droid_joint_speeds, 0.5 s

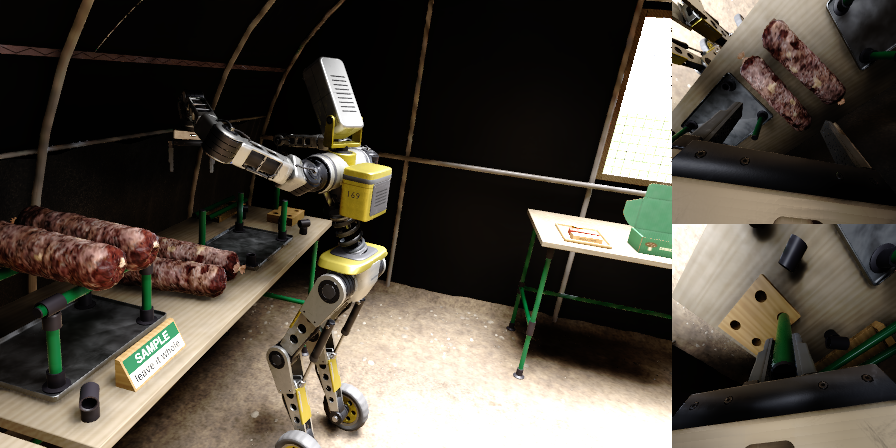R joints 96 43 -106 52 -79 83 -155, 567 -395 189, 1 0 -100, 31 95 0, 24. L joints 145 65 -122 101 115 -105 -7, 382 349 387, 0 0 -100, 64 77 0, 110. Torso joints 412. Base. Camera -734 1470 732, 44 -85 -30, -87 -49 11

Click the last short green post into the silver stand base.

[0.27, 0.17, -0.08, 1.01, -0.01, 0.01, 0.81, 0.87, 0.00, 0.00, 0.00, 0.00, 0.00, 0.00, 0.00, 0.00, -0.001, 0.000, 0.000, 0.000]
